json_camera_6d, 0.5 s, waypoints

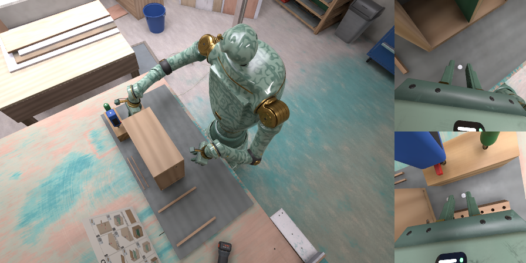R -385 -76 1251, -32 62 72, -50 -75 42, 27. L -17 136 1155, -50 26 83, 23 -88 41, 27. Base. Camera 1183, 4 -45 -89
{"right": {"position": [-0.385, -0.076, 1.251], "rotation": [-0.803, 0.227, -0.551, -0.503, -0.754, 0.423], "gripper": 0.027}, "left": {"position": [-0.017, 0.136, 1.155], "rotation": [-0.837, -0.394, -0.381, 0.227, -0.882, 0.413], "gripper": 0.027}, "base": [0.000, 0.000, 0.000]}

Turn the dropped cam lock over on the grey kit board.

{"right": {"position": [-0.387, -0.075, 1.257], "rotation": [-0.829, 0.201, -0.522, -0.439, -0.811, 0.386], "gripper": 0.027}, "left": {"position": [-0.021, 0.131, 1.168], "rotation": [-0.872, -0.362, -0.330, 0.191, -0.871, 0.452], "gripper": 0.027}, "base": [0.000, 0.000, 0.000]}
